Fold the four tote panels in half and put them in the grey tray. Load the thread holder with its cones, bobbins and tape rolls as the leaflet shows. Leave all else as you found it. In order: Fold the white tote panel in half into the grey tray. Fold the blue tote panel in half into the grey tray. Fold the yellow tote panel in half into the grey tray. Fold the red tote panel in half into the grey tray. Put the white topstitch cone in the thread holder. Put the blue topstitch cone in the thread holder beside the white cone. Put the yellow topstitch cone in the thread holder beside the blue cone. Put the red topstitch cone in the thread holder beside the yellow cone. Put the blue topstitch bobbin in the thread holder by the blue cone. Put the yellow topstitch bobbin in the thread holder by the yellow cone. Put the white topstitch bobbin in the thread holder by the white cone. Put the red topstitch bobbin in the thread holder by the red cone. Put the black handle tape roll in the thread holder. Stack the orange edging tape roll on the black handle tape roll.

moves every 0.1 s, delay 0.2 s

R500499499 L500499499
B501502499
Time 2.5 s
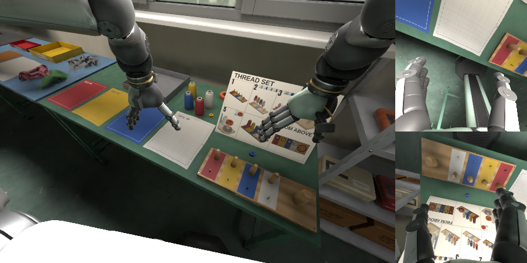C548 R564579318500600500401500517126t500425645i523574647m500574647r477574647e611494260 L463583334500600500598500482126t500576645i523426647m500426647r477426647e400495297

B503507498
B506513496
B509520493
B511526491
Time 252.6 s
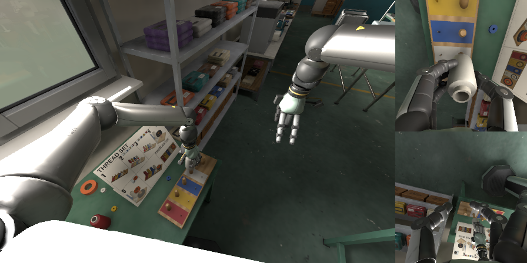C548 R582606356501600503483503401034t500473645i523603629m500525647r477602630e607517285 L488672351499600500414500551040t500530645i523485646m500472646r477482647e426570328

L499504498
L500504499
L499505499
L499505499
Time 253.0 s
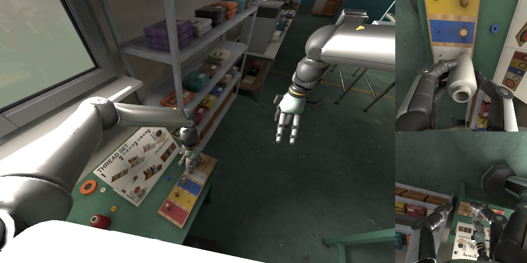C548 R582606356501600503483503401034t500473645i523603629m500525647r477602630e607517285 L489674351500600500414500551040t500530645i523485646m500472646r477482647e427570328

L499505499
L500504498
L500504498
L499505499
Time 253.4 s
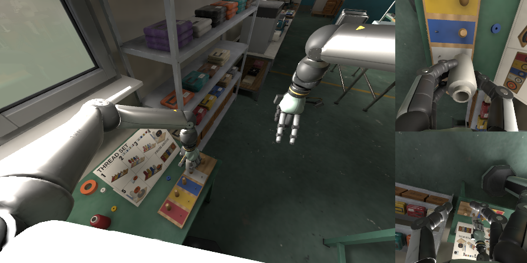C548 R582606356501600503483503401034t500473645i523603629m500525647r477602630e608517285 L489677351500600500414500551040t500530645i523485646m500472646r477482647e428572328

L499505499
L499504499
L500504499
L500504499
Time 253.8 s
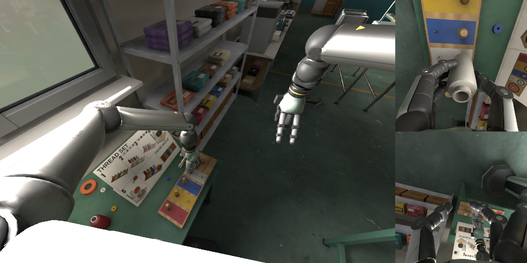C548 R582606356501600503483503401034t500473645i523603629m500525647r477602630e607517285 L489679351499600500414500551040t500530645i523485646m500472646r477482647e428573328

L499504499
L499504499
L500505499
L500505498
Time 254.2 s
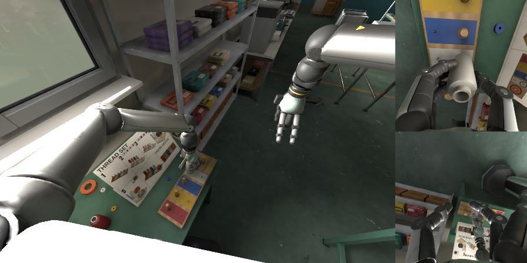C548 R582606356501600503483503401034t500473645i523603629m500525647r477602630e607517285 L488681351500600500414500551040t500530645i523485646m500472646r477482647e429574327

L499504498
L499504499
L499504499
L499505499
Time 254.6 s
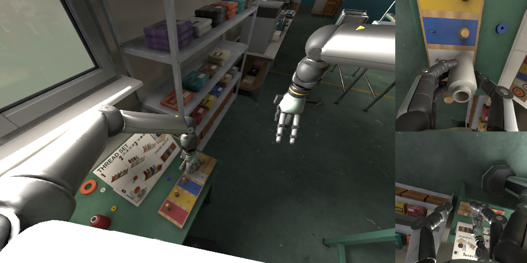C548 R582606356501600503483503401034t500473645i523603629m500525647r477602630e607517285 L489684351500600500414500551040t500530645i523485646m500472646r477482647e429576327

L499505499
L500504499
L499504499
L499505499
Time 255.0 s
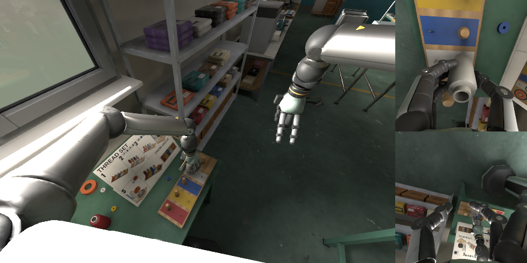C548 R582606356501600503483503401034t500473645i523603629m500525647r477602630e607517285 L489686351500600500414500551040t500530645i523485646m500472646r477482647e430577327

L499505499
L500504499
L500499499
hold
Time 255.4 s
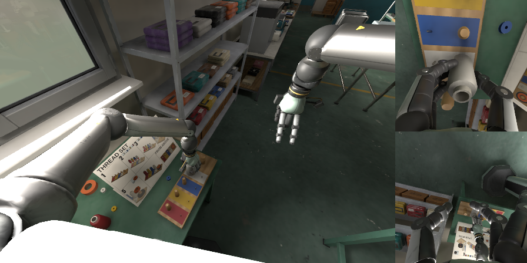C548 R582606356501600503483503401034t500473645i523603629m500525647r477602630e608517286 L488688351500600500414499551040t500530645i523486646m500472646r477482647e431578327

hold
hold
hold
hold
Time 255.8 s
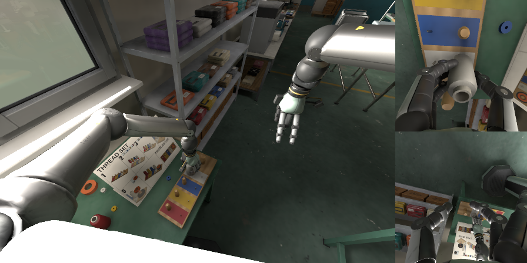C548 R582606356501600503483503401034t500473645i523603629m500525647r477602630e607517286 L489688351500600500414500551040t500530645i523486646m500472646r477482647e431578326

Lt500491498i500504499m500504499r500505499
Lt500499500i500501500m500501500r500501500
Lt500501500i500499500m500499500r500499500
hold
Lt500501500i500499500m500499500r500499500
Li500498500m500499500r500499500
Lt500504500i500495500m500496500r500495500
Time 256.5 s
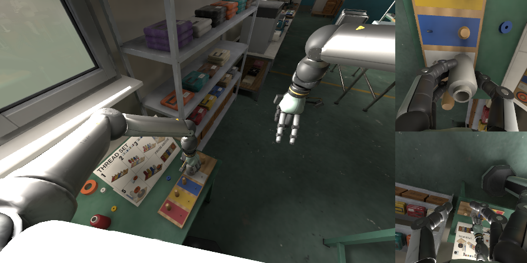C548 R582606356501600503483503401034t500473645i523603629m500525647r477602630e607517286 L489688351500600500414500551044t500533645i523484647m500471646r477481647e431578327

Lt500509500i500487500m500492500r500487500
Lt500512500i500480499m500489500r500481499
Lt500512500i500479500m500488500r500482500
Lt500512500i500481500m500487500r500485500
Lt500510500i500486500m500490500r500489500
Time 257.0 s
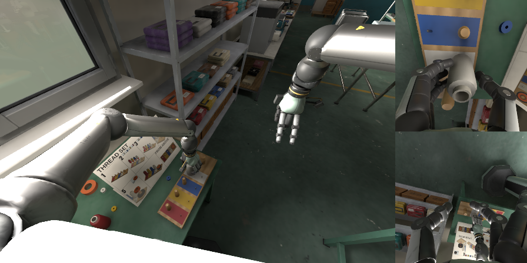C548 R582606356501600503483503401034t500473645i523603629m500525647r477602630e607517285 L489688351500600500414500551060t500540645i523470646m500463647r477467647e431578326

Lt500506500i500492500m500494500
Lt500502500m500498500
Lm500501500
Lt500498500
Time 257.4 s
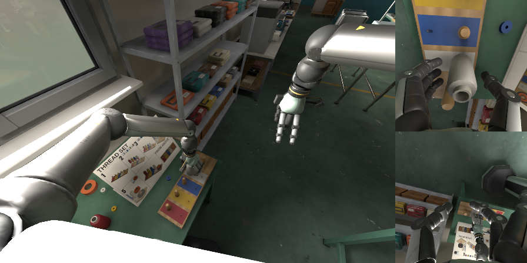C548 R582606356501600503483503401034t500473645i523603629m500525647r477602630e607517285 L489688351500600500414500551081t500550645i523454647m500452647r477454647e431578326

hold
Lm500501500
L500496499
L500489499
L499480499
L498472499
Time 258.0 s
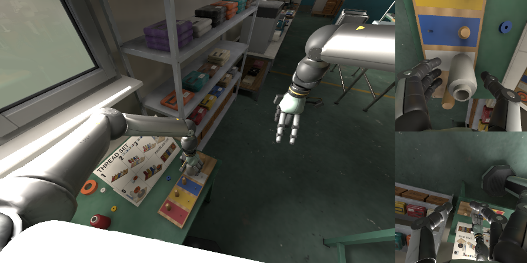C548 R582606356501600503483503401034t500473645i523603629m500525647r477602630e607517285 L489686351500600500414500551078t500549645i523454647m500453647r477454647e430577327

L497466497
L495462494
L489467490499500500500
L484478484499502500500
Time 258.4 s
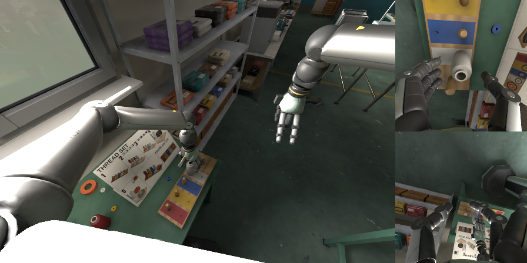C548 R582606356501600503483503401034t500473645i523603629m500525647r477602630e607517285 L488672350500600500414500551078t500549645i523454647m500453647r477454647e425570328

L478489478500503500500
L472493473500503500500e470494492
L466494469499503500500e466494489
L463495466499503500500e463495486
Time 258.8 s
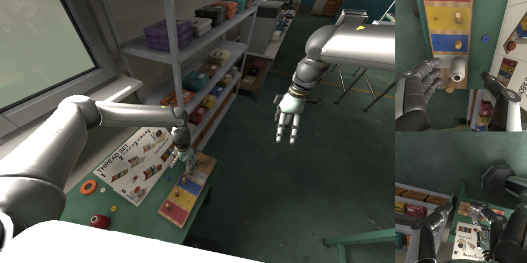C548 R582606356501600503483503401034t500473645i523603629m500525647r477602630e607517285 L478666341500600500416500554078t500549645i523454647m500453647r477454647e413566325

L463497465499503500500
L465498467500503500500
L465499468500503500500
L467499470500503500500
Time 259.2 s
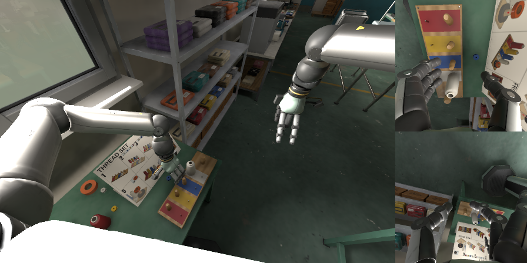C548 R582606356501600503483503401034t500473645i523603629m500525647r477602630e608517286 L463664327500600500419500558078t500549645i523454647m500453647r477454647e396565318

L469500471499504500500
L468500471499505500500
L467500471500504500500
L467500471500504500500
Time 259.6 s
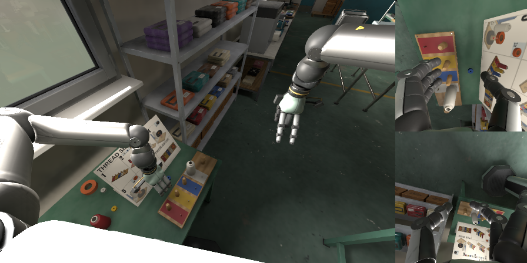C548 R582606356501600503483503401034t500473645i523603629m500525647r477602630e608517286 L448665315500600500422501563078t500549645i523454647m500453647r477454647e381564307

L468500472500504500500
L467500472500504501500
L466500472500504501500
L468500474500504500500
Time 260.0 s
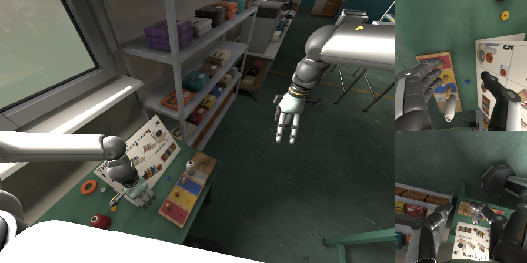C548 R582606356501600503483503401034t500473645i523603629m500525647r477602630e608517286 L433665303500600500426500568078t500549645i523454647m500453647r477454647e368563291

L467501474500504500500
L467501475500504500500
L465501475500504500500
L464500476500505500500
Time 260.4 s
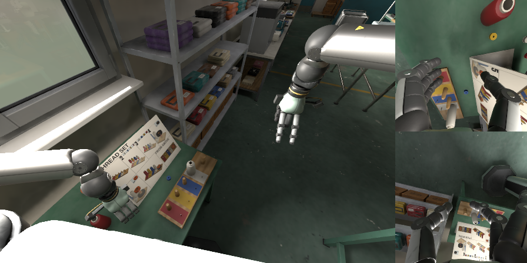C548 R582606357501600503483503401034t500473645i523603629m500525647r477602630e608517286 L419666292500600500431500572078t500549645i523454647m500453647r477454647e358558270

L463500477500505500500e493485444
L463501478500505500500e495487446
L462502479500505500500e500487450
L462502480500505500500e503486457
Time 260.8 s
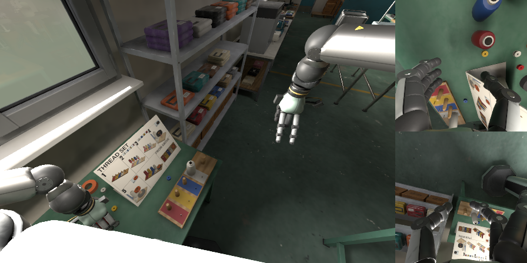C548 R582606357501600503483503401034t500473645i523603629m500525647r477602630e608517286 L402666283500600500436500577078t500549645i523454647m500453647r477454647e354551245

L462502482500505500500e505488462
L464503484500505500500
L464507486500505501500
L462515487500505501500
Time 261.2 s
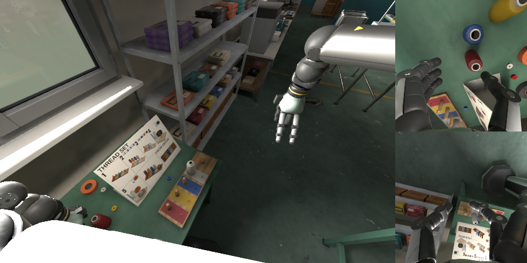C548 R582606357501600503483503401034t500473645i523603629m500525647r477602630e608518287 L385668275500600499442501582078t500549645i523454647m500453647r477454647e355546228

L468523490500504500500e500504499
L480530494501503500500
L491533498501502500500
L497533499e493509540
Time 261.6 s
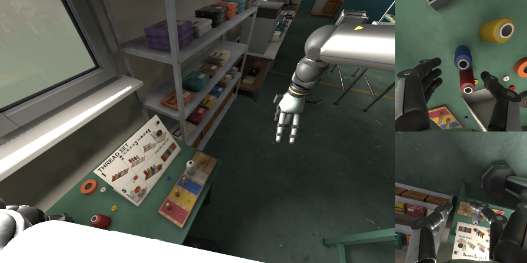C548 R582605357501600503483503401034t500473645i523603629m500525647r477602630e608517287 L372677271500600500447500585078t500549645i523454647m500453647r477454647e356546227

L500530499e495507545
L501524498e498506537
L502516498e499508524
Le500503511
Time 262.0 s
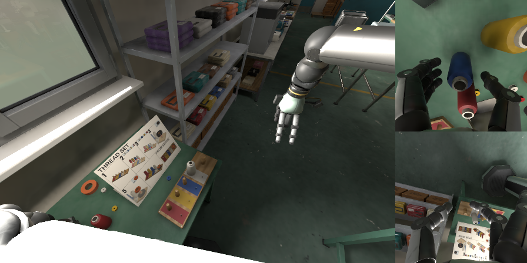C548 R582606357501600503483503401034t500473645i523603629m500525647r477602630e608518286 L371692271500600500448501585078t500549645i523454647m500453647r477454647e354550244

L501500498
hold
hold
hold
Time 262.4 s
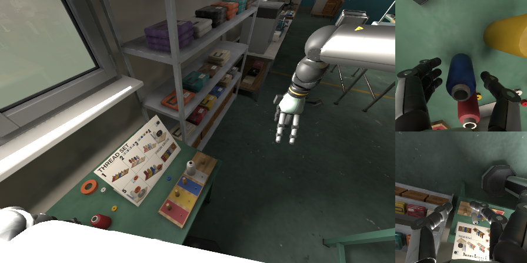C548 R582606357501600503483503401034t500473645i523603629m500525647r477602630e608518287 L371693271500600500448500585078t500549645i523454647m500453647r477454647e354551247

hold
L502499500
hold
hold
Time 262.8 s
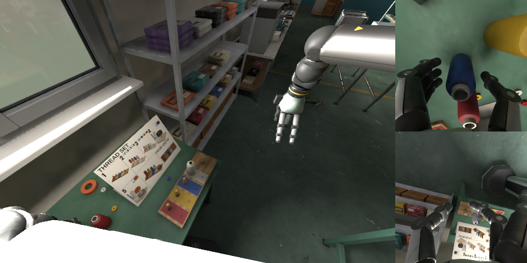C548 R582606357501600503483503401034t500473645i523603629m500525647r477602630e608518286 L371693271500600500448500585078t500549645i523454647m500453647r477454647e354551246

hold
Lt500497500i500503500m500503500r500503500
Lt500495500i500505500m500505500r500505500
Lm500505500
Li500505500m500505500r500505500
Lt500496500i500505500m500505500r500505500
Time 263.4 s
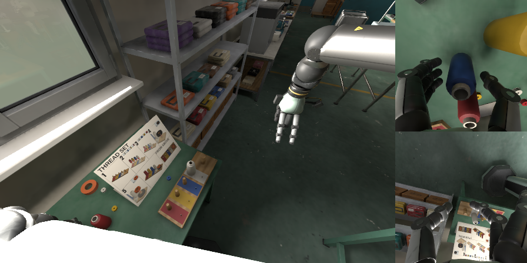C548 R582606357501600503483503401034t500473645i523603629m500525647r477602630e608518287 L371693271500600500448500585072t500546645i523457647m500456647r477457647e354551247

Lt500496500i500505500m500505500r500505500
Lt500495500i500505500m500505500r500505500
Lt500495500i500505500m500505500r500505500
Lt500495500i500505500m500505500r500505500
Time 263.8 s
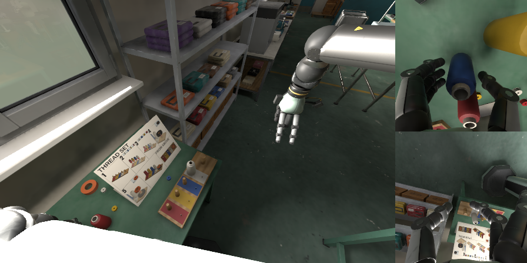C548 R582606357501600503483503401034t500473645i523603629m500525647r477602630e608518287 L371693271500600500448500585063t500542645i523462647m500461647r477462647e354551247

Lt500495500i500505500m500505500r500505500
Lt500495500i500505500m500505500r500505500
Lt500495500i500505500m500505500r500505500
Lt500495500i500505500m500505500r500505500
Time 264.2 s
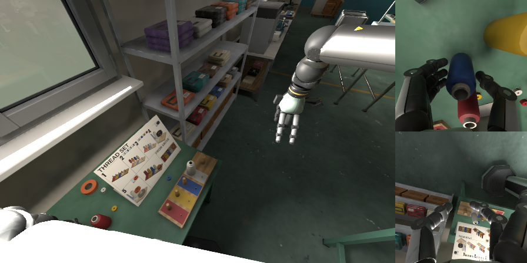C548 R582606357501600503483503401034t500473645i523603629m500525647r477602630e608518287 L371693271500600500448500585053t500537645i523467647m500467647r477467647e354551247

Lt500495500i500505500m500505500r500505500
Lt500495500i500505500m500505500r500505500
Lt500495500i500505500m500499500r500505500
Lt500500499i500505500m500499500r500505500
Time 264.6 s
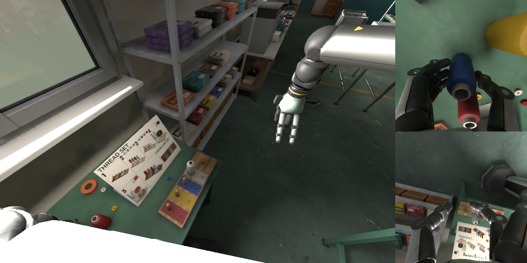C548 R582606357501600503483503401034t500473645i523603629m500525647r477602630e608518287 L371693271500600500448500585043t500532645i523473647m500471647r477473647e354551247

Lt500501500i500505500r500505500
Li500505500r500505500
Li500505500r500505500
Li500505500r500505500
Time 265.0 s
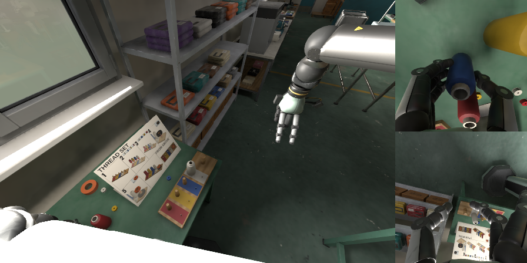C548 R582606357501600503483503401034t500473645i523603629m500525647r477602630e608518286 L371693271500600500448500585044t500532645i523479647m500470647r477479647e354551246

Li500501500r500505500
Lr500505500
Lt500499500i500502500m500501500r500501500
Lt500493499i500505499m500504499r500502499
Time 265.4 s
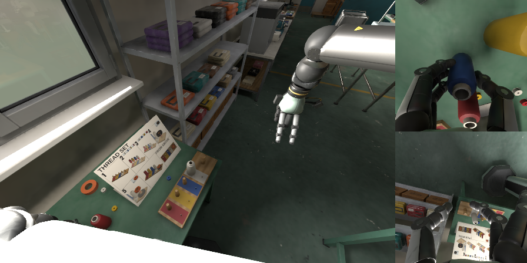C548 R582606357501600503483503401034t500473645i523603629m500525647r477602630e608518287 L371693271500600500448500585045t500533645i523481647m500470647r477483647e354551247

Lt500489497i500507498m500506499r500504498
Lt500488497i500507498m500506499r500505498
Lt500488497i500508498m500506499r500506498
Lr500506498
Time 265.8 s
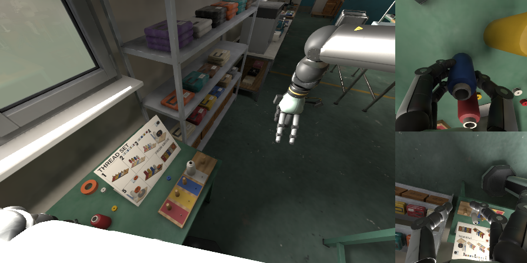C548 R582606357501600503483503401034t500473645i523603629m500525647r477602630e608518287 L371693271500600500448500585042t500531645i523482647m500472647r477484647e354551247

Lt500488497
Li500508497m500506499r500506498
hold
Lt500487497r500507498
hold
Lm500507499
Lt500486496
L500499498i500508497m500507498
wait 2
L501499499t500485496i500509497r500507497
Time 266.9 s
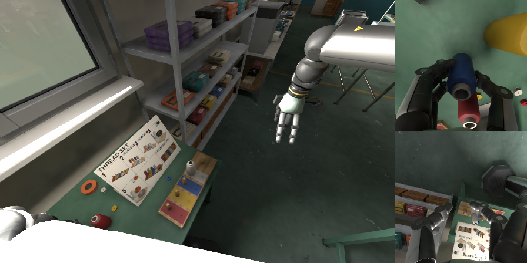C548 R582606357501600503483503401034t500473645i523603629m500525647r477602630e608518286 L371693271500600500448500585040t500531645i523483647m500472647r477485647e354551246

L501498499
L501492498t500484496m500508498r500508497
L501485497e501489492
L503478496
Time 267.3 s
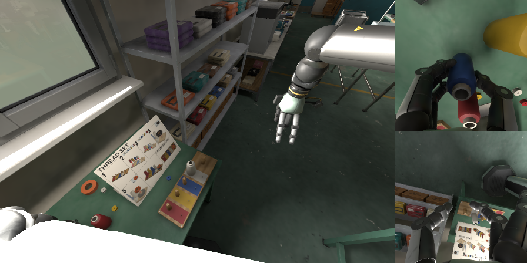C548 R582606357501600503483503401034t500473645i523603629m500525647r477602630e608518286 L371692271500600500448500585040t500531645i523483647m500472646r477485646e354550245

L508473495
L518471492500498501500
L528473487500497500500
L532477489500497500500
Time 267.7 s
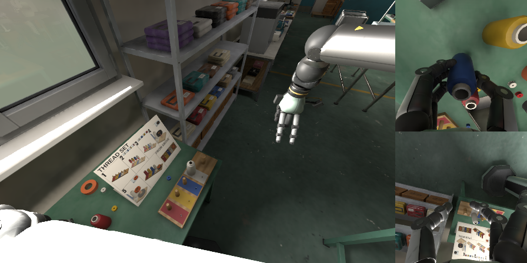C548 R582606357501600503483503401034t500473645i523603629m500525647r477602630e608517286 L375681269500600500447500585040t500531645i523483647m500472646r477485646e354543237

L532482494500497500500e501497494
L534487503500496500500e499507505
L537490511500495500500e497514518
L539492517500495500500
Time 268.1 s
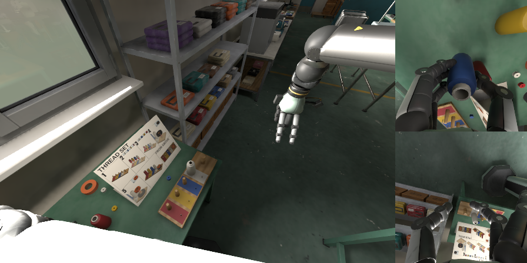C548 R582606357501600503483503401034t500473645i523603629m500525647r477602630e608518287 L389674267499600500443500582040t500531645i523483647m500472646r477485646e355541235

L537493521500495500500
L535494522500495500500
L534494521500494500500
L533494522500494500500
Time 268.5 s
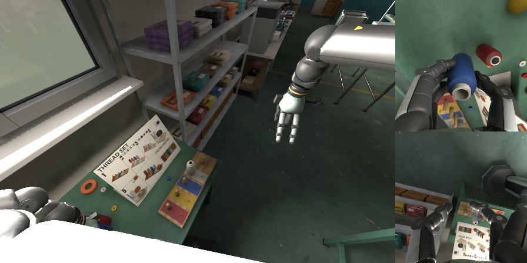C548 R582606357501600503483503401034t500473645i523603629m500525647r477602630e608517286 L405670276499600500437500577040t500531645i523483647m500472646r477485646e354549249

L532494524500495500500
L531495525500495500500
L531496526500494500500
L530497526500494500500
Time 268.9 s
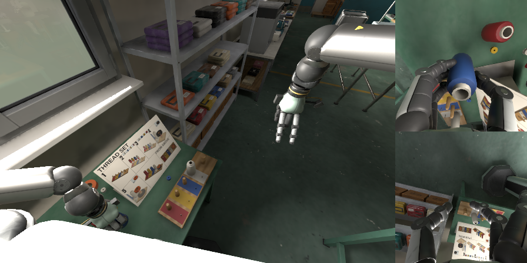C548 R582606357501600503483503401034t500473645i523603629m500525647r477602630e608517286 L419668286500600500430500572040t500531645i523483647m500472646r477485646e357559268

L531497526500495500500e523513548
L532498525500495500500e526509548
L532499524500495500500e528507545
L532499523500496500500
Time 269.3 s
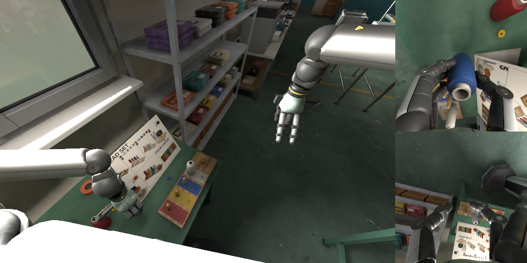C548 R582606357501600503483503401034t500473645i523603629m500525647r477602630e608517286 L432667298500600500425500566040t500531645i523483647m500472646r477485646e367565288

L531499523500496500500
L532499523500496500500
L532499523501496500500
L533499523501496500500e532503529
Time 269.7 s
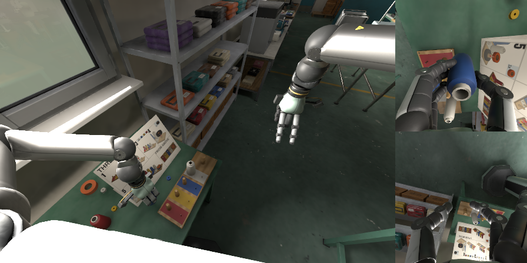C548 R582606356501600503483503401034t500473645i523603629m500525647r477602630e608517286 L446667308500600499420500561040t500531645i523483647m500472646r477485646e379568304

L532500523500496500500e534499528
L532500523500496500500e534497526
L531499524500497500500e536491525
L530500524501497500500e534493521
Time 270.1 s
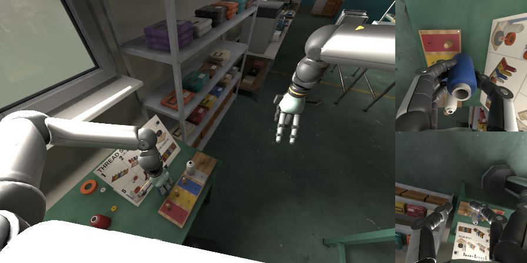C548 R582606356501600503483503401034t500473645i523603629m500525647r477602630e608517286 L461667319500600499417500555040t500531645i523483647m500472646r477485646e393568316

L530501524e533499517
L528503522500498500500
L524504520
L519503516
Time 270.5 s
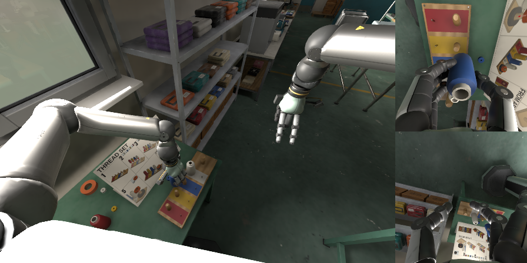C548 R582606356501600503483503401034t500473645i523603629m500525647r477602630e607517286 L474668330499600499415500552040t500531645i523483647m500472646r477485646e408567323

L513502511501499499500
L507501505
L502500500500500500500
hold
